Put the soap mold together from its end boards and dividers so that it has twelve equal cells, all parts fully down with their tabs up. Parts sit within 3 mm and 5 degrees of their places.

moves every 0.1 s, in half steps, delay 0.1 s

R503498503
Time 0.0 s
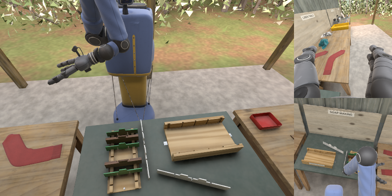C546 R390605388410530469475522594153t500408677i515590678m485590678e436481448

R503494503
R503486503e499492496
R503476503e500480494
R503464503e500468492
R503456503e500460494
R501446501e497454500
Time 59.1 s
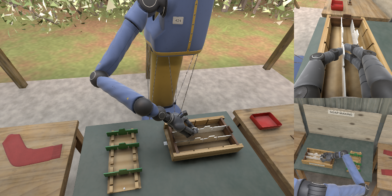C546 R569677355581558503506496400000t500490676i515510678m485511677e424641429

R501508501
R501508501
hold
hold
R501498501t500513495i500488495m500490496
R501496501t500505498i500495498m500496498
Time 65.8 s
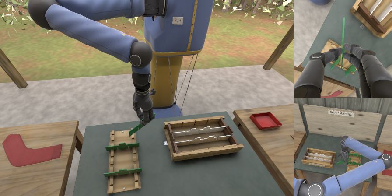C546 R496650352502600492565492424000t500489676i515509678m485510677e401540405

R588496494500462500500e560484447
R589496496499462499500e558496451
R588498494499462499500e558496454
R588496494497462500500
R589496496497462500500
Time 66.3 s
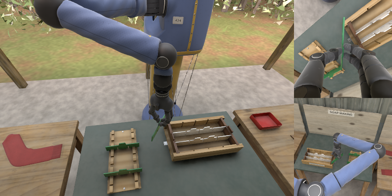C546 R521650350505600493589493454000t500489676i515509678m485510677e419533390

R589496496497462500500
R588498494500462500500
R588498494500462500500e572498460
R588500494499462499500e570494464
R588504494497462500500
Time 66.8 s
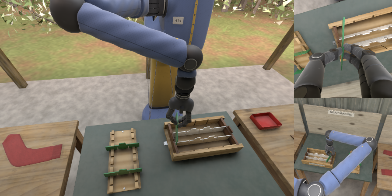C546 R544650348507600494599493487000t500489676i515509678m485510677e438532378

R584510496497464500500
R565522496499470499500
R540530498499478499500
R516532502
R506524503499496499500
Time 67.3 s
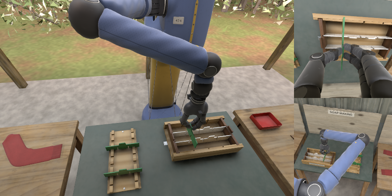C546 R560656346508600495599493514000t500489676i515509678m485510677e454534371

R503512503
hold
hold
R500498503
R500498503
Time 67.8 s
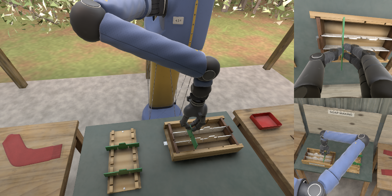C546 R561658346509599495599492515000t500489676i515509678m485510677e454537370

hold
hold
R500498503
hold
hold
hold
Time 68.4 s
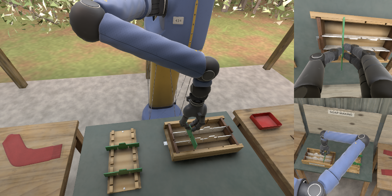C546 R560659346509599495599492515000t500489676i515509678m485510677e454537370

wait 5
R503498503499502501500
R506502503497504503500
R508504503496504501500
R506506503e504498499
R503506503e507500499
R501506501e504508499
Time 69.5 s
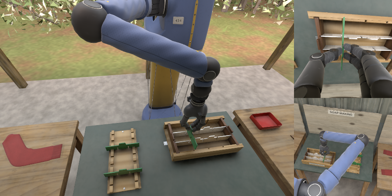C546 R561660347508599493599493512000t500489676i515509678m485510677e456537370

R501506504
R500506506500500500500
R501506507
R503504506
R503504503501500501500
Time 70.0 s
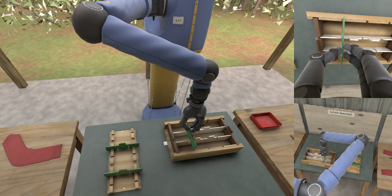C546 R561662347508599493599493512000t500489676i515509678m485510677e456538369

R501506499507500502500
R503508497508500500500i500484493m500487495
R503508497507500502500
R501508499504500502500
R503508500504500502500
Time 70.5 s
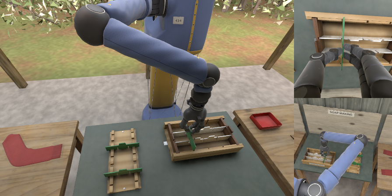C546 R561664346507600497599493512000t500489676i515509678m485510678e458540369

R503508500
R501510501
R501510501
R501510501
R501508501
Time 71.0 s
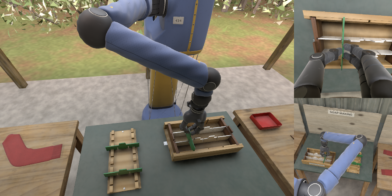C546 R561668346506600499599494512000t500489676i515509678m485510678e459542368

R501508501
R501508501
R501510504
R501510504
R503508503
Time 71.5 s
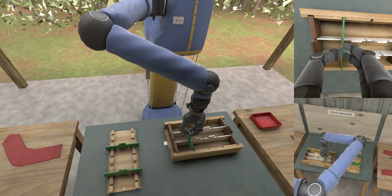C546 R561671346506600499599494512000t500489676i515509678m485510678e459544368

R501508501
R501510501
R501510501
R503508503
R503506503
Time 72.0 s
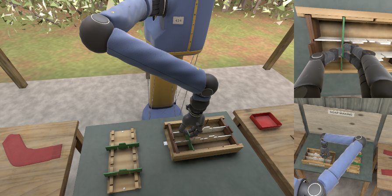C546 R561674346506600499599494512000t500489676i515509678m485510678e460546368

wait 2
R501498501t500510496i500491496m500493497
Rt500501500i500499500m500499500
Rt500499500i500501500m500501500
R501496501t500498500i500502500m500502500
R500482503t500497499i500503499m500504499e496486501
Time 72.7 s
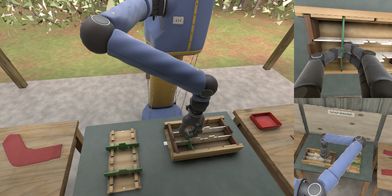C546 R561675346506600499599494512001t500487677i515510678m485511678e460547368

R499464501500502500500t500493500i500508500m500507500
R492444497500508500500t500489500i500512500m500511500
R479438492500518500500t500492500
R455450479500528500500
R436468467501534501500i500502500e448488521
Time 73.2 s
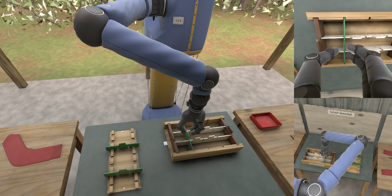C546 R558664344506600498600494503024t500476676i515522678m485522678e456541369

R425484461501538501500e447494522
R423490459501538501500e445498524
R423494462499538501500
R423496462499538501500
R423496462499538501500
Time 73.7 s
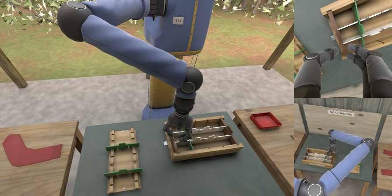C546 R538661334505600497595494470025t500476676i515523678m485523678e442539375

R422498461500538500500e453506525
R422498461500538500500
R422496461499538501500
R425496461499538501500
R425496461499538501500
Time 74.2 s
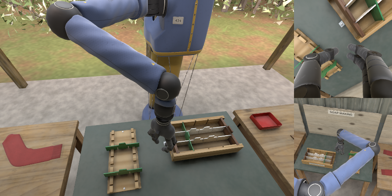C546 R519661324504600496581494442025t500476676i515523678m485523678e429540382

R422498461499540501500e470504520
R422498461500540500500
R422496461500538500500
R423496462497538500500
R423498462497538500500
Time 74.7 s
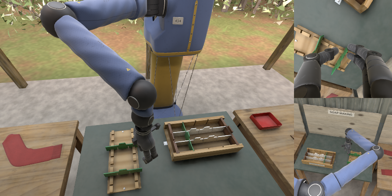C546 R496661312503600495553494416025t500476676i515523678m485523678e420542388

R423500462497538500500e483506514
R425506461497538500500
R428512464497536500500
R443520471499532499500
R462530483500524500500
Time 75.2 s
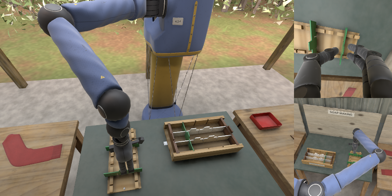C546 R478663302502600493525492403025t500476676i515523678m485523678e415544392

R482530492499514501500
R499524499
R503512503
R503502503
hold
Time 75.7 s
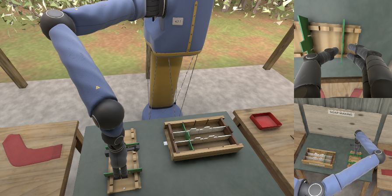C546 R472670300501600492513492401025t500476676i515523678m485523678e415549392

hold
hold
hold
R504494502
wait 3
R501504501t500504500i500495500m500496500
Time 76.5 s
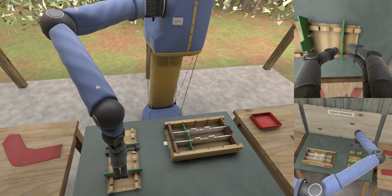C546 R472670299501600492514492401025t500476676i515523678m485523678e415549392

R503512500
R503522500t500504500i500495500m500496500
R503526500t500504500i500495500m500496500
R503524503t500504500i500495500m500496500
R503516503t500504500i500495500m500496500
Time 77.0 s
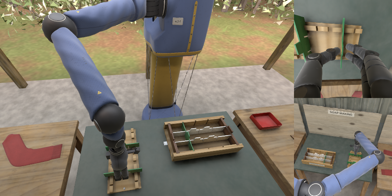C546 R472675299501600492514492401014t500481676i515517678m485518678e416551391

Rt500504500i500495500m500496500
Rt500504500i500495500m500496500
Rt500504500i500495500m500496500
Rt500504500i500495500m500495500
Rt500499500i500500499m500495500
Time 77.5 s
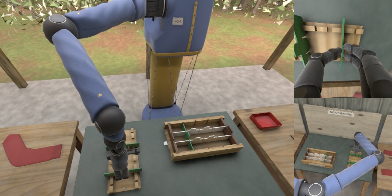C546 R473677299501600492514492401002t500487677i515510679m485512678e416553391

R501494501i500500499m500495500
R501480501t500508497i500493497m500496498
R501458501t500516494i500488496m500492496
R501432501t500521490i500484494m500488494e497470503
R504412504499496501500m500487494e496458504
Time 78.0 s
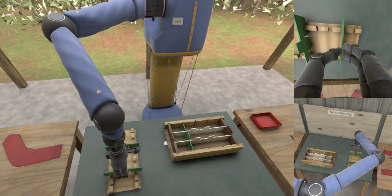C546 R472672299501600492514492401000t500488676i515509678m485510678e415551391

R518406510500486503500
R536410518501474501500i500485493e504458499
R561434530501466501500e519446491
R582456541501462501500e529448484
R596474547500462503500
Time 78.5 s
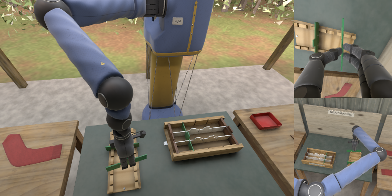C546 R482652303502600492533491406000t500488676i515508678m485509678e415538392

R600486548500462503500
R600496548501462501500
R599498547500462500500e538496473
R599498547500462500500e540492473
R600496548500460500500e546494470
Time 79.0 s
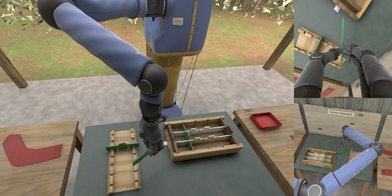C546 R507650315503600492563492423000t500488676i515508678m485509678e423533387

R600496548500460500500e545500472
R599494547500462500500e549498470
R599498547500462500500e552496470
R600498548500462500500e555494471
R599498547500462500500
